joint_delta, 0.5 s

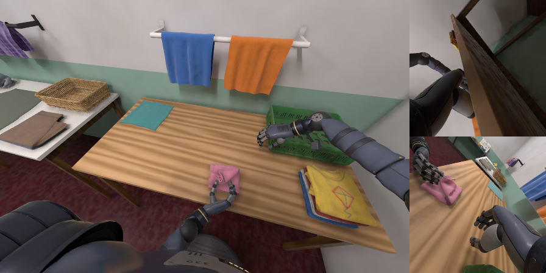R joints 69 42 -77 71 118 -63 -76, 590 -168 114, 7 14 -99, -2 99 14, 28, tips 15 26 124, 21 68 125, 4 68 125, -13 68 122, -28 70 109. L joints -31 1 -24 106 -47 19 -57, 384 -2 34, 100 3 6, -3 100 -1, 42, tips 15 -18 124, 21 -75 125, 4 -75 125, -13 -75 122, -28 -78 109. Torso joints 698. Base. Head 14 48. Camera 127 19 628, 65 16 -74, 24 -97 0

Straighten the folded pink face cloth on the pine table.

R500500500500500500500499t500500500i500499500m500500500r500499500l500499500 L472495501512498512485502t500501500i500499500m500499500r500498500l500499500 B500500500 E499500
